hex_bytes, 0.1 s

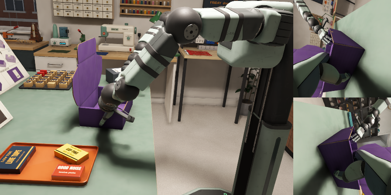R -119 410 1062, -44 89 -9, -10 -15 -98, 12, tips 13 27 104, 19 51 106, 4 52 107, -11 54 102. L -141 414 819, -41 90 15, -8 13 -99, 12, tips 12 -28 104, 18 -52 106, 3 -53 106, -10 -54 102. Base. Camera 442, 2 36 93, 100 -5 0

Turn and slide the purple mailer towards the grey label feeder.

800800800800800800A2C8007CC8007F98237FF8008237FF8008238008008008008008008009F380082E8007FA7D77FF8007DE8058007DD800800800800
